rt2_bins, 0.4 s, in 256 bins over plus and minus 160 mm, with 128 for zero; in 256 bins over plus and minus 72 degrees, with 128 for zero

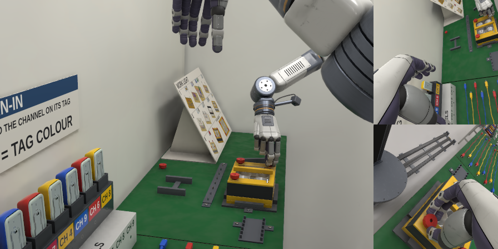R 337 -293 90, 1 0 -100, -24 97 0, 13, tips 11 29 123, 24 58 125, 7 57 125, -10 40 59, -21 40 53. L 441 270 479, 0 0 -100, -42 91 0, 96, tips 15 12 123, 21 -106 124, 4 -106 125, -13 -107 122, -28 -104 102. Base. Camera 307 1038 538, 20 -95 -25, -98 -22 2

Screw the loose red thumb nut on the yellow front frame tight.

0 128 128 128 128 128 124 255 129 128 127 128 128 128 128 127 128 128 128 127 128 129 126 128 128 128 128 128 128 0 128 128 128 128 128 128 128 128 128 128 128 128 128 128 128 128 128 128
